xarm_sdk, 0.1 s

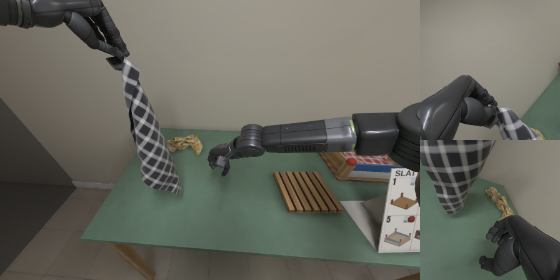R 476 11 181, 0 0 -100, 68 74 0, 36, tips 15 21 124, 21 72 126, 4 72 125, -12 73 121, -28 75 109. L 447 242 579, 52 -23 -82, -75 33 -57, 0, tips 15 -43 123, 21 -52 126, 3 -46 124, -12 -47 121, -27 -48 109. Base. Head 5 38. Camera 78 10 636, 78 7 -62, 9 -100 0
right.set_servo_cartesian([476.1, 11.0, 181.3, 179.8, 0.2, 137.4])
right.set_gripper_position(322)
right.move_thumb(15.1, 21.1, 124.1)
right.move_index(21.2, 72.5, 125.5)
right.move_middle(3.8, 72.5, 125.2)
right.move_ring(-12.1, 73.2, 121.1)
right.move_little(-28.1, 74.9, 109.0)
left.set_servo_cartesian([447.3, 242.3, 578.5, -145.1, -0.1, -114.0])
left.set_gripper_position(0)
left.move_thumb(15.4, -42.9, 122.9)
left.move_index(21.3, -52.2, 126.2)
left.move_middle(2.7, -45.5, 124.3)
left.move_ring(-12.3, -47.2, 121.5)
left.move_little(-27.1, -48.4, 109.1)
base.move(0.0, 0.0, 0.0)
head.move(5.1, 38.1)

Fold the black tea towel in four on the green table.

right.set_servo_cartesian([475.9, 11.1, 181.4, 179.8, 0.2, 137.4])
right.set_gripper_position(320)
right.move_thumb(15.3, 20.9, 124.1)
right.move_ring(-12.0, 74.0, 121.1)
right.move_little(-28.0, 75.1, 109.0)
left.set_servo_cartesian([447.5, 242.1, 578.6, -145.0, -0.1, -114.0])
left.set_gripper_position(4)
left.move_thumb(20.1, -73.4, 105.1)
left.move_index(18.9, -29.0, 115.2)
left.move_middle(5.5, -37.2, 119.3)
left.move_ring(-12.3, -47.6, 121.5)
left.move_little(-27.5, -49.2, 109.1)
base.move(-0.1, 0.1, 0.0)
